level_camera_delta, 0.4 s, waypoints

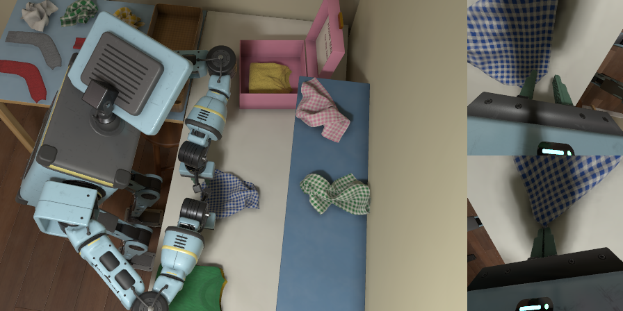R -124 1582 513, 2 99 11, 99 0 -14, 1. L -124 1570 671, 7 100 0, -99 7 15, 32. Base. Camera 2399, -1 90 44, 100 1 0

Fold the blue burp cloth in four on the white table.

R500500500500500500499 L499530493500500502500 B500500500
